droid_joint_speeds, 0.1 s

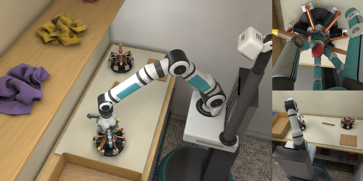R joints -27 34 92 0 54 162, 577 265 160, 0 0 -100, -71 -71 0, 24, tips 0 -20 146, 89 -29 145, 12 16 147, -12 16 146, -95 -30 143. Torso joints 729. Base. Camera 173 1082 1487, 19 -64 -74, -96 -28 0

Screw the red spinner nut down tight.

[0.00, -0.01, 0.02, -0.01, -0.04, -1.80, 0.84, 0.000, -0.009, 0.004, 0.000, 0.000, 0.000, 0.000, 0.000, 0.000, -0.011, 0.007, 0.002, 0.000, 0.000, 0.000, 0.000, 0.000, 0.000, 0.00]
